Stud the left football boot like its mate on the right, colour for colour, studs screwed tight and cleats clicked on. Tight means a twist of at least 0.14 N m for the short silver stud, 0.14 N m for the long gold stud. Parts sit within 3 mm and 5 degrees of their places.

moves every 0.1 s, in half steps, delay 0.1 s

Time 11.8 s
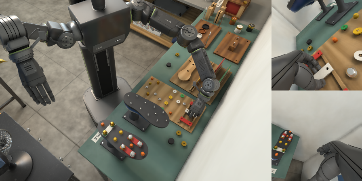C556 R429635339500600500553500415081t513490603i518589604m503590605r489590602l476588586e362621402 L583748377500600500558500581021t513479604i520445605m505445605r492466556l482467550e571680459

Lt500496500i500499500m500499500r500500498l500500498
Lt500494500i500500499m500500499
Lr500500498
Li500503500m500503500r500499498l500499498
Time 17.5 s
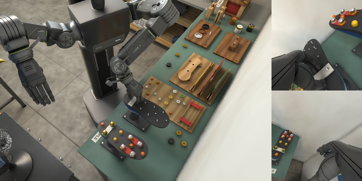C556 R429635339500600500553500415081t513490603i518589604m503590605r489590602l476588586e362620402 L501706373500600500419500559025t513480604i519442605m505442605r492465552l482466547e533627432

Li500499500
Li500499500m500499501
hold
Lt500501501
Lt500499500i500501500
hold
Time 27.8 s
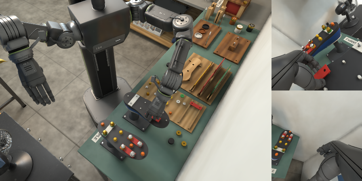C556 R429635339500600500553500415081t513490603i518589604m503590605r489590602l476588586e362620402 L522703350500600500559500581020t513478605i519445606m506446606r492466552l482466547e558651439

L501514504t500497499
L501510504t500499500i500501500m500501500
Lt500501500i500499500m500499500
Lt500501500i500498500m500498500
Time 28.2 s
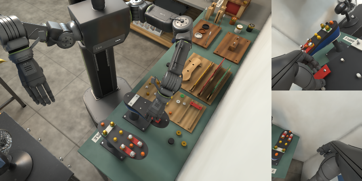C556 R429635339500600500553500415081t513490603i518589604m503590605r489590602l476588586e362620402 L522706350500600500559500581021t513479605i519445606m506446606r492466552l482466547e558652439

Lt500502500i500497500m500497500
Lt500503500i500497500m500497500
Lt500505500i500496500m500495500
Lt500506500i500496500m500495500
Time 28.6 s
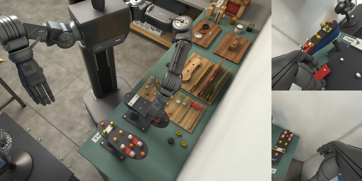C556 R429635339500600500553500415081t513490603i518589604m503590605r489590602l476588586e362620402 L522706350500600500559500581023t513479605i519442606m506444606r492466552l482466547e558652439

Lt499506500i500496500m500495501
hold
Lt498504500i500498500
Lt498504500i500501500
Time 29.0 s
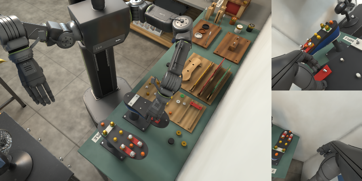C556 R429635339500600500553500415081t513490603i518589604m503590605r489590602l476588586e362620402 L522706350500600500559500581031t514483604i519438606m506440606r492466552l482466547e558652439

Lt497504500
Lt498500500i501502500m500498500r500501504l500501503
Lt499497500m500501500r500500503l500501502
Lt499496500r500500501
Li500501500r500500498l500500498
L503488503m500501500l500500499
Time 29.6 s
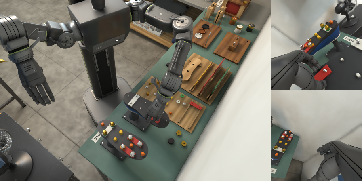C556 R429635339500600500553500415081t513490603i518589604m503590605r489590602l476588586e362620402 L522706350500600500559500581029t514481604i520440605m506440605r492466555l482467549e558652439

L505466506t499501500i499500500m500500499r499500500
L524446516t499503500i500498500m500498500r500500502l500500501
L552436532t499503500m500497500r500500502
L583444550r500500502l500500501e541480554
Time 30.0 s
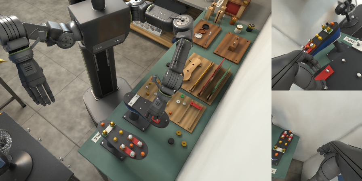C556 R429635339500600500553500415081t513490603i518589604m503590605r489590602l476588586e362620402 L523702351500600500559500581028t513481604i520440605m506440605r492466554l482467548e558651440

L605462563l501500501e550488567
L618480569
L624492573
L624508573
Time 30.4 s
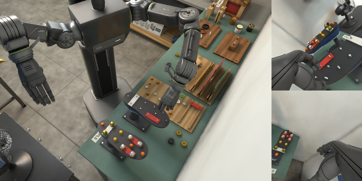C556 R429635339500600500553500415081t513490603i518589604m503590605r489590602l476588586e362620402 L538695360500600500559500581032t513483604i520438605m506438605r492466556l482467550e566648450

L620528571e540528568
L613552566e533532559
L603574561502498499500
L597588557
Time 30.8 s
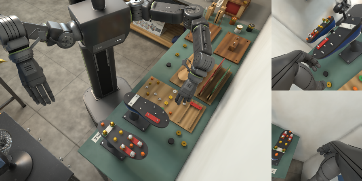C556 R429635339500600500553500415081t513490603i518589604m503590605r489590602l476588586e362621402 L559698371500600500559501581032t513483604i520438605m506438605r492466556l482467550e574653463

L592596555
L592598555
L592596555500500500500
L584592551
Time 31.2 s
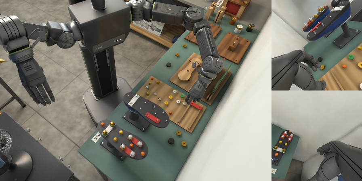C556 R429635339500600500553500415081t513490603i518589604m503590605r489590602l476588586e362621402 L575714380500600500559500581032t513483604i520438605m506438605r492466556l482467550e577661470

L569584543e501540507
L556574534
L542566527
L530562519
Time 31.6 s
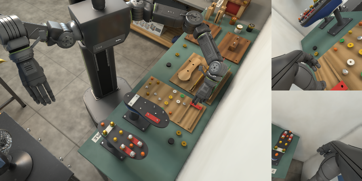C556 R429635339500600500553500415081t513490603i518589604m503590605r489590602l476588586e362620402 L587728387499600500559500581032t513483604i520438605m506438605r492466556l482467550e578669472

L519556513
L509544508
L504526505
hold
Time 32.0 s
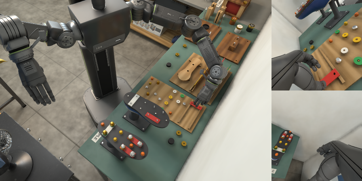C556 R429635339500600500553500415081t513490603i518589604m503590605r489590602l476588586e362620402 L592738390500600500559500581032t513483604i520438605m506438605r492466556l482467550e577674471

hold
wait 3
L498498501
L497498500
hold
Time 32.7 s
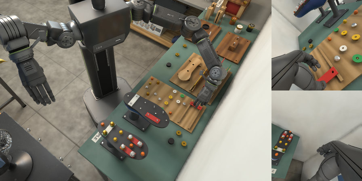C556 R429635339500600500553500415081t513490603i518589604m503590605r489590602l476588586e362620402 L592740390500600500559500581032t513483604i520438605m506438605r492466556l482467550e577675471

hold
hold
L498514501
L498528501
L497536503
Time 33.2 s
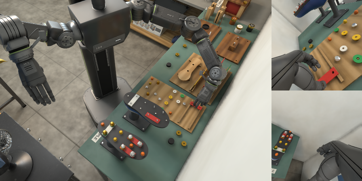C556 R429635339500600500553500415081t513490603i518589604m503590605r489590602l476588586e362620402 L592740389500600500559500581032t513483604i520438605m506438605r492466556l482467550e577675471

L498532501
L498528501
L498524501
hold
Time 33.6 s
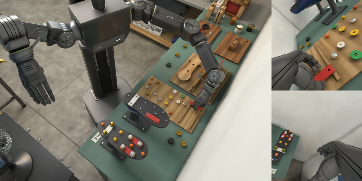C556 R429635339500600500553500415081t513490603i518589604m503590605r489590602l476588586e362620402 L592746389500600500559500581032t513483604i520438605m506438605r492466556l482467550e576679469

L500508503
hold
Lt500498500i500503500m500503500
Lt500495500i500506500m500505500
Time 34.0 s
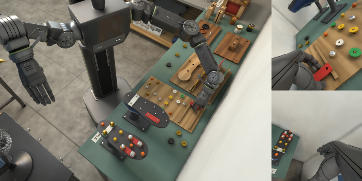C556 R429635339500600500553500415081t513490603i518589604m503590605r489590602l476588586e362620402 L592748389500600500559500581032t513483604i520438605m506438605r492466556l482467550e575680469

Lm500505500
Lt500496500i500506500m500505500
Lt500496500i500506500m500505500
Lt500501500i500502500m500505500
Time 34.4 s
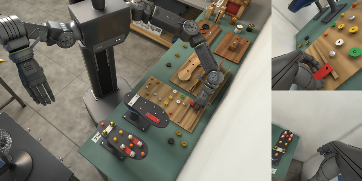C556 R429635339500600500553500415081t513490603i518589604m503590605r489590602l476588586e362620402 L592748389500600500559500581022t513478604i520444606m506444605r492466556l482467550e575680469

Lt500498499i499502499m500501499
Lt500495499i499502499r500500498l500500499
Li500503499m500501499l500500498
Lr500500497
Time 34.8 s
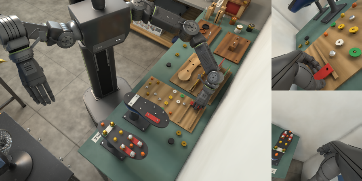C556 R429635339500600500553500415081t513490603i518589604m503590605r489590602l476588586e362620402 L592748389500600500559500581021t512479604i520446605m506445605r492466555l482467550e575680469

hold
hold
L496476501
L490452498e509468508
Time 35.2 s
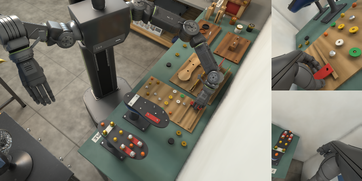C556 R429635339500600500553500415081t513490603i518589604m503590605r489590602l476588586e362620402 L592748389500600500559500581020t512479604i521446605m506445605r492466553l482467548e575680469

L477420491
L462398483
L441388474
L426388466
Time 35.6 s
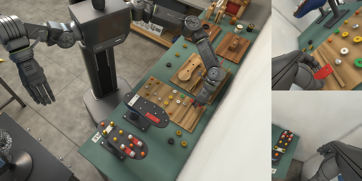C556 R429635339500600500553500415081t513490603i518589604m503590605r489590602l476588586e362620402 L589738388500600500558500581020t512479604i521446605m506445605r492466553l482467548e577673471

Re503498497 L415392463t502495500r500499499l500499499e499440490
L412394460
L409396459
L409396459
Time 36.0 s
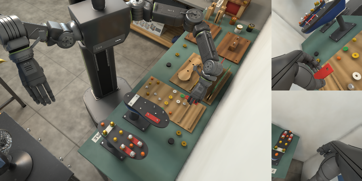C556 R429635339500600500553500415081t513490603i518589604m503590605r489590602l476588586e362620402 L576719382500600500558500581020t513479605i521446605m506445605r492466552l482466547e578663471

L407398459
L405402458e477442459
L396418453
L389438448
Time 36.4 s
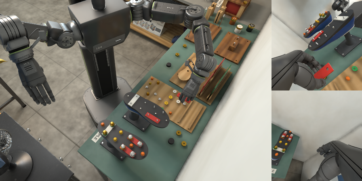C556 R429635339500600500553500415081t513490603i518589604m503590605r489590602l476588586e362620402 L560703374500600500558500581020t513479605i521446605m506446605r492465552l482466547e575655466

L385466446
L389490448e461482433
L405510458t500495498e464488444
L424524468
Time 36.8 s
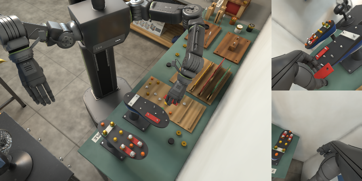C556 R429635339500600500553500415081t513490603i518589604m503590605r489590602l476588586e362620402 L542695365500600500559500581020t513479605i521446605m506446605r492465552l482466547e570649456

L449534481
L468538488
L483530496
hold
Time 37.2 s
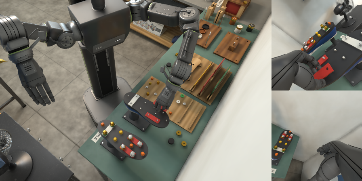C556 R429635339500600500553500415081t513490603i518589604m503590605r489590602l476588586e362621402 L531700360500600500559500581020t513478604i521446605m506445605r492465552l482466547e566649449

hold
hold
hold
hold
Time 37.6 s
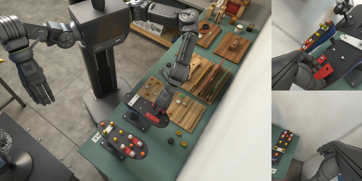C556 R429635339500600500553500415081t513490603i518589604m503590605r489590602l476588586e362621402 L531702360500600500559500581020t513478604i521446605m506445605r492465552l482466547e566650449

hold
hold
L503498503
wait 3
L500504503
L498508501
L498512501
L500514503
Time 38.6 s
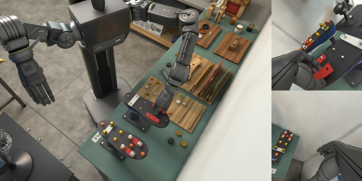C556 R429635339500600500553500415081t513490603i518589604m503590605r489590602l476588586e362621402 L531703360500600500559500581020t513478604i521446605m506445605r492465552l482466547e566650449

L500514503
L500514503t500496500i499502500m500501500
Lt500499500i500501500
Lt500501500i500499500m500499500
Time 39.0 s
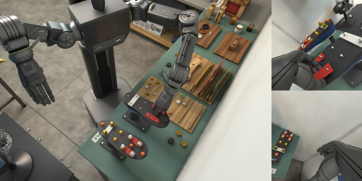C556 R429635339500600500553500415081t513490603i518589604m503590605r489590602l476588586e362621402 L531705360500600500559500581020t513478604i520446606m506445605r492465552l482466547e566651448

Lt500501500
Lt500502500i500498500m500498500
Lt500502500i500497500m500497500
Lt500503500i500497500m500496500
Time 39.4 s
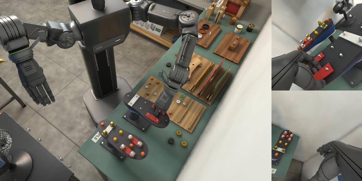C556 R429635339500600500553500415081t513490603i518589604m503590605r489590602l476588586e362621402 L531706360500600500559500581023t513480605i521445606m506444605r492465552l482466547e566652448

Lt500501500m500496500
L500500503m500496500
hold
Lm500496501
L500500503500502500500m501496501
hold
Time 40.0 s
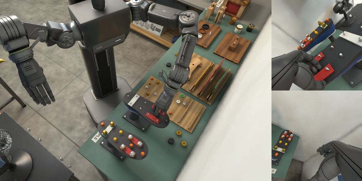C556 R429635339500600500553500415081t513490603i518589604m503590605r489590602l476588586e362621402 L531706360500600500559500581028t513482605i521442606m505442604r492465552l482466547e566652448

hold
hold
L502478506t500501500i500499500m500496502
L509454513500502500500m500495502
L530436535500506500500e517474535
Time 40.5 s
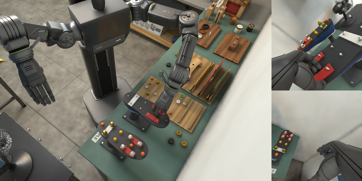C556 R429635339500600500553500415081t513490603i518589604m503590605r489590602l476588586e362621402 L531705360500600500559500581029t513482605i521442606m506440605r492465552l482466547e566652449

L557436559500510500500i500498500m500500499r500500501l500500501e531480558
L578462581500514500500m500502499r500500502e543496577
L591494593500516500500r500501502l500500501e546516584
L590536591500520500500i499499500m499501500r500500502l500500501e543534580
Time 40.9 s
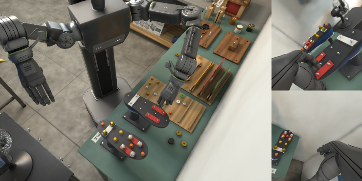C556 R429635339500600500553500415081t513490603i518589604m503590605r489590602l476588586e362621402 L538696367500600500563500578031t512483605i521440606m506438605r492466553l482466547e570649457

L583570587500522500500l500500501
L574594576501522502500r500500501l500500501
L566608570503520500500
L561612564502520499500
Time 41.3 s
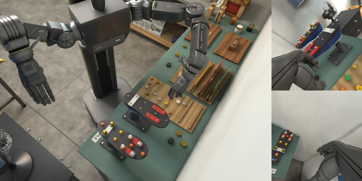C556 R429635339500600500553500415081t513490603i518589604m503590605r489590602l476588586e362621402 L552705382500600499571501570032t512483605i520439606m505439605r492466555l482466549e577656470

L555610561500520500500l501501501e510552533
L547596552500518500500
L538582541500514500500
L528572532
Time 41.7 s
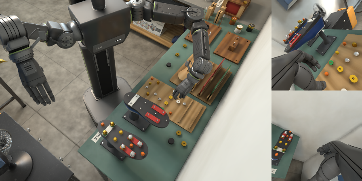C556 R429635339500600500553500415081t513490603i518589604m503590605r489590602l476588586e362621402 L562723391500600500579501561032t512483605i520439606m505439605r492466555l482467550e579665476

L521568524
L514562517
L509554511
L504536507
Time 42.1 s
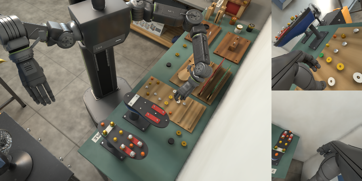C556 R429635339500600500553500415081t513490603i518589604m503590605r489590602l476588586e362621402 L566735396499600500581501559032t512483605i520439606m505439605r492466555l482467550e579671478

hold
hold
hold
hold
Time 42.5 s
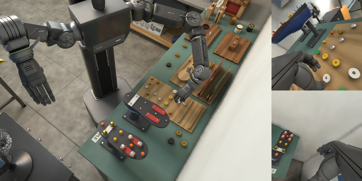C556 R429635339500600500553500415081t513490603i518589604m503590605r489590602l476588586e362621402 L567740396500600500581500559032t512483605i520439606m505439605r492466555l482467550e579673477

hold
hold
L497498500
hold
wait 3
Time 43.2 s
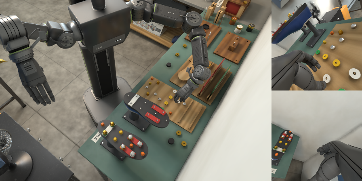C556 R429635339500600500553500415081t513490603i518589604m503590605r489590602l476588586e362621402 L567740396500600500581500559032t512483605i520439606m505439605r492466555l482467550e579673477

L500514500
L500530500
L500536500
L498534501e495512488
L498528501
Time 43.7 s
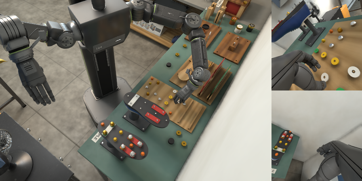C556 R429635339500600500553500415081t513490603i518589604m503590605r489590602l476588586e362621402 L567744396500600500581500559032t512483605i520439606m505439605r492466555l482467550e578675476

L500524503
L500516503
hold
L498502501
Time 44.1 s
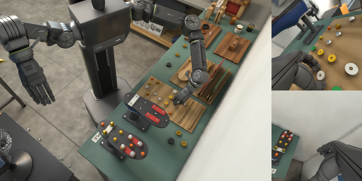C556 R429635339500600500553500415081t513490603i518589604m503590605r489590602l476588586e362620402 L567748396500600500581500559032t512483605i520439606m505439605r492466555l482467550e578676475

Lt500497500i500504500m500503500
Lt500494500i500506500m500505500
Li500506500m500505500
Lt500495500i500506500m500505500
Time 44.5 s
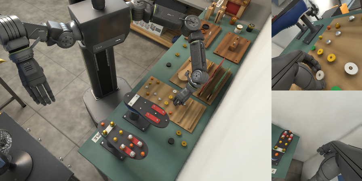C556 R429635339500600500553500415081t513490603i518589604m503590605r489590602l476588586e362620402 L567748396500600500581500559026t513480605i520442606m505441605r492466555l482467550e578677475

Lt500496500i500506500m500505500
Lt500496500i500507500m500505500
Lt500501500i500501499m500505500
Lm500505500
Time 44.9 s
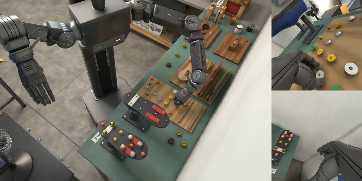C556 R429635339500600500553500415081t513490603i518589604m503590605r489590602l476588586e362620402 L567748396500600500581500559017t512477605i520447606m505447605r492466555l482467550e578677475

hold
Lt501491498i500506499m500501499
Lr500500498l500500498
Lt500492499
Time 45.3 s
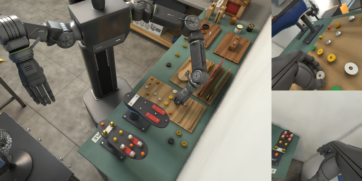C556 R429635339500600500553500415081t513490603i518589604m503590605r489590602l476588586e362620402 L567748396500600500581500559016t512478605i520448605m505450606r492466555l482467550e578677475

Lr500500498
Lt501494499r500499498l500499499
hold
hold
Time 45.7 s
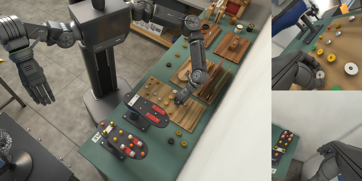C556 R429635339500600500553500415081t513490603i518589604m503590605r489590602l476588586e362620402 L567748396500600500581500559015t511477605i521449606m505449605r492466552l482467547e578677475

L498476501
L496452498
L490418488
L480394477500498500500e505450496
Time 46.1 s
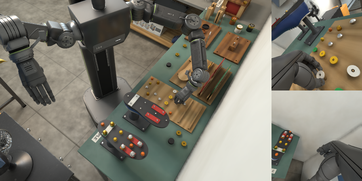C556 R429635339500600500553500415081t513490603i518589604m503590605r489590602l476588586e362620402 L566744395500600500581500559015t511477605i521449606m505449605r492465552l482466547e578675476

L470378462500490500500e502438487
L461374452500484500500t503494499i498505499
L456376446500482500500
L453376443500484500500
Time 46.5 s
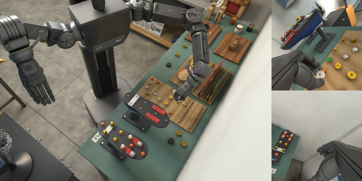C556 R429635339500600500553500415081t513490603i518589604m503590605r489590602l476588586e362621402 L561724389500600500577500563015t512477605i521449606m505450605r492465552l482466547e579666474

L452378441500484500500
L452380438500484500500e479440455
L445390431500484500500e470440438
L436406420500484500500e461444428
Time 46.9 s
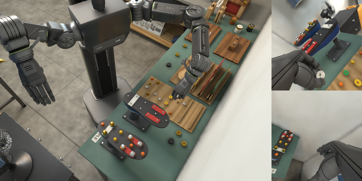C556 R429635339500600500553500415081t513490603i518589604m503590605r489590602l476588586e362621402 L554704379500600500571500570015t513477605i520448606m505450605r492465552l482466547e576657468

L426440408500484500500e451462413
L419470398499486498500e442478405
L417492395497486500500e435492400
L418504396497486500500t500494498e428500401
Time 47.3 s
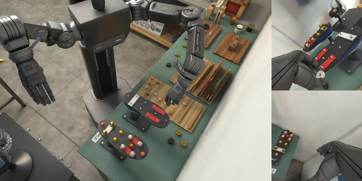C556 R429635339500600500553500415081t513490603i518589604m503590605r489590602l476588586e362621402 L542695363500600501565499576015t513477605i520448606m505450605r492465552l482466547e569649454

L428514411497488500500e432508416
L443526431497490500500e442514433
L464536455
L481542475
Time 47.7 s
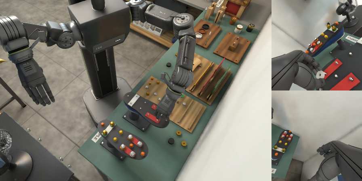C556 R429635339500600500553500415081t513490603i518589604m503590605r489590602l476588586e362620402 L530697348500600500560500580015t512477605i520449606m505450605r492465552l482466547e558650440

L491532489
L496518498500500500500
hold
L500500503
